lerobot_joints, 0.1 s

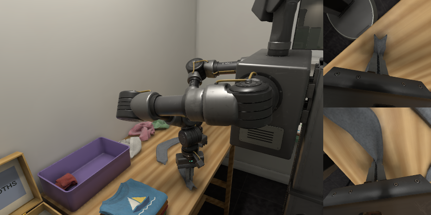R joints 86 2 -121 114 -63 -16 -60, 361 -58 26, 0 0 -100, 98 -18 0, 4. L joints 82 8 -122 129 -68 -26 159, 305 116 26, 0 0 -100, 75 66 0, 3. Torso joints 757. Base. Camera -29 792 662, 53 -76 -37, -83 -55 -4
{"right_j1.pos": 85.9, "right_j2.pos": 2.0, "right_j3.pos": -120.9, "right_j4.pos": 113.9, "right_j5.pos": -62.7, "right_j6.pos": -16.1, "right_j7.pos": -60.3, "right_grip.pos": 4, "left_j1.pos": 82.4, "left_j2.pos": 7.9, "left_j3.pos": -121.9, "left_j4.pos": 128.5, "left_j5.pos": -67.8, "left_j6.pos": -26.3, "left_j7.pos": 158.6, "left_grip.pos": 3, "t1.pos": 757.2, "forward.pos": 0.0, "left.pos": 0.0, "turn_left.pos": 0.0}

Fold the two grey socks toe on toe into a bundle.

{"right_j1.pos": 88.6, "right_j2.pos": 2.9, "right_j3.pos": -119.3, "right_j4.pos": 115.6, "right_j5.pos": -63.7, "right_j6.pos": -13.7, "right_j7.pos": -59.5, "right_grip.pos": 4, "left_j1.pos": 85.6, "left_j2.pos": 7.8, "left_j3.pos": -120.0, "left_j4.pos": 130.4, "left_j5.pos": -68.6, "left_j6.pos": -23.1, "left_j7.pos": 160.5, "left_grip.pos": 4, "t1.pos": 757.3, "forward.pos": -0.1, "left.pos": 0.0, "turn_left.pos": 0.0}
